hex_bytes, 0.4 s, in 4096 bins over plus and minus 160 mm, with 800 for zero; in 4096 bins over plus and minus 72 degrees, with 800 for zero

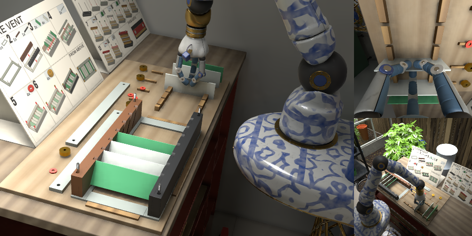R 99 646 1319, -1 100 0, -69 0 72, 5, tips 0 -12 147, 10 4 147, -8 4 147. Camera 707, 5 51 86, 100 -9 0

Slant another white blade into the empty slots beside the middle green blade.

7FF8037AC800800800FFF800800800800800800800800800
